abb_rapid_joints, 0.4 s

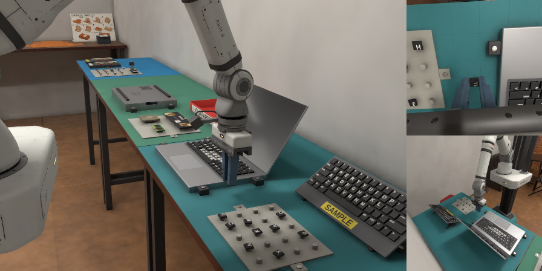R joints -19 48 106 -1 26 9, 547 168 850, -1 -1 -100, -19 98 -1, 15. Torso joints 583. Base. Camera 275 -680 1256, 22 92 -32, 97 -23 1
MoveAbsJ [-19.3,48.3,106.2,-0.9,26.1,9.3], vmax, fine, tool0;
g_MoveTo 15.1;
Set_torso [583.2];
Set_base [0.0,0.0,0.0];

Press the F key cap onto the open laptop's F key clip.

MoveAbsJ [-28.6,52.4,95.9,-0.4,32.3,19.0], vmax, fine, tool0;
g_MoveTo 10.2;
Set_base [0.2,0.0,0.0];
